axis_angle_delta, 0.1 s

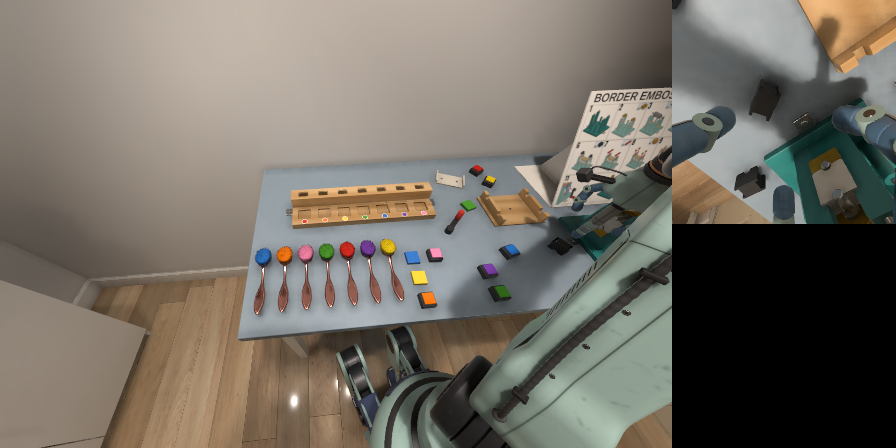R 171 -472 99, 1 -10 -99, 18 -98 11, 78, tips 0 -47 147, 41 23 147, -41 23 147. Base. Camera 77 185 507, 57 -20 -80, -34 -94 0

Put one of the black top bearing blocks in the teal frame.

position: 0.0 0.0 -1.5; rotation: -0.31 -0.10 0.95 0.1; gripper: 7.8; thumb: 0.0 0.0 0.0; index: 0.0 0.0 0.0; middle: 0.0 0.0 0.0
